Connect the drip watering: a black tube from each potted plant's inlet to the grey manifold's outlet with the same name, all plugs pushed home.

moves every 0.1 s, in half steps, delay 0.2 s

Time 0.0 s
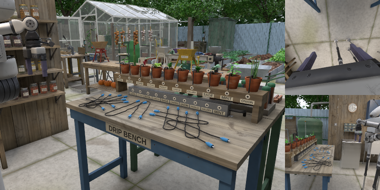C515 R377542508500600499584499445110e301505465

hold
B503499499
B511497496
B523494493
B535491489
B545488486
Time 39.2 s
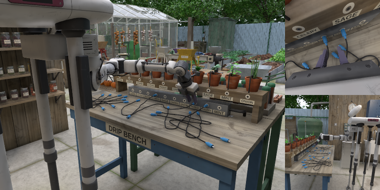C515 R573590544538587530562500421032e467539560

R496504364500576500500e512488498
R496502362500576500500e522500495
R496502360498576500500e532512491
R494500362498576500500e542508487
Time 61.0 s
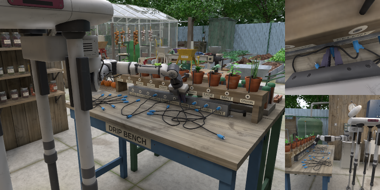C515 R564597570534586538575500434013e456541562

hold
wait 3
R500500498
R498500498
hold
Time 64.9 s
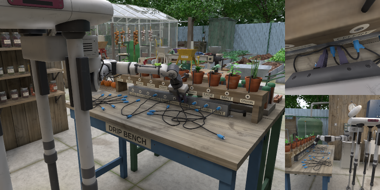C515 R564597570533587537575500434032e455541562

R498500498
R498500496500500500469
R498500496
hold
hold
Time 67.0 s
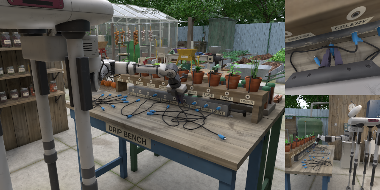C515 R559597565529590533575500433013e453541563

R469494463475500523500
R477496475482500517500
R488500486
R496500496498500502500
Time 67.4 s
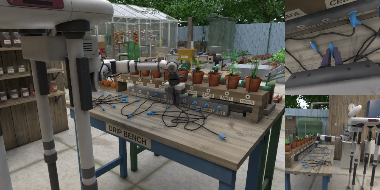C515 R551596556512599513575500434013e455541562

hold
hold
hold
R500492500
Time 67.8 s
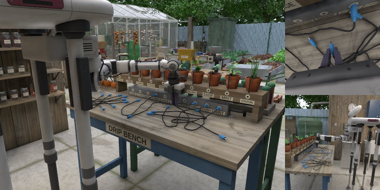C515 R550596554508599509575500434013e456541562

R500484500
R502478502504500496500e494474500
R504476506512500490500
R506482514523500481500
R509492520529500473500
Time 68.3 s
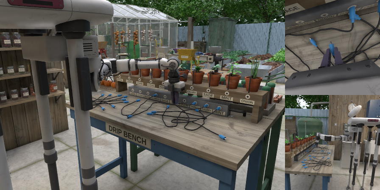C515 R550594554509599510575500434013e455538562

R515506526531502471500
R521518529529502475500
R525524531520500483500e498510500
R525524529510500492500
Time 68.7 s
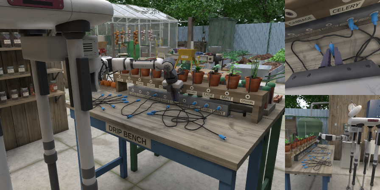C515 R552592558526592529575500433013e449537563

R519518523
R510512516
R506504508
hold
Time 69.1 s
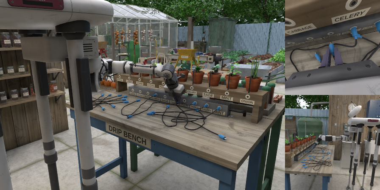C515 R557597564533587537574500433013e450540563

hold
hold
hold
R508500504500498500500
R518502509e518494499
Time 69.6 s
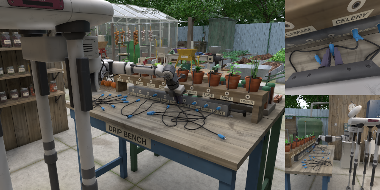C515 R558597565533587537575500433013e450540563

R522502513
R518502515
R514502516
R514500516
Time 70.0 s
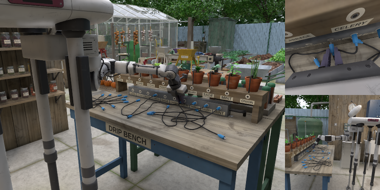C515 R562598567533587537575500434013e453540563

R514500516
R515498518
R515500518504500496500
hold
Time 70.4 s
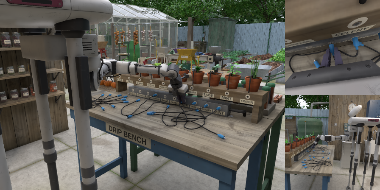C515 R563598568531588537575500434013e456540562

hold
R517498520
R521496523
R525496527
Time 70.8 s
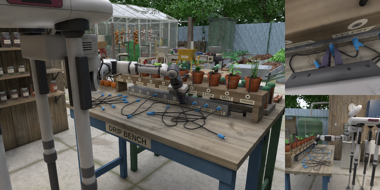C515 R563598569531588536575501434013e456540562

R525498527
hold
R521504523
R521504523506500492500
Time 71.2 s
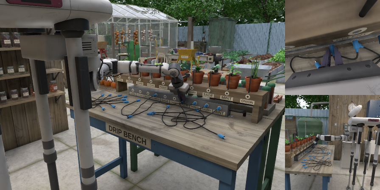C515 R564597570530588536575501434013e457540562

R519504521
R508508510
R498510498e486502504
R498510496
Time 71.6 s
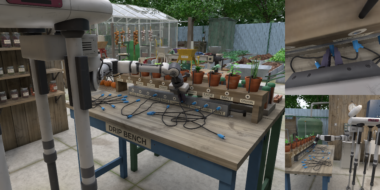C515 R564596570530588536575501434013e458540562

R498508496
hold
hold
R498508496498500502519
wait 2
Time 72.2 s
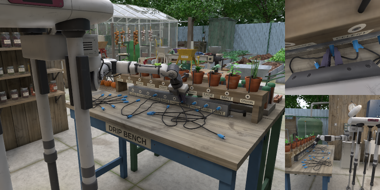C515 R564597570534586539575500434013e455540562

hold
hold
hold
hold
hold
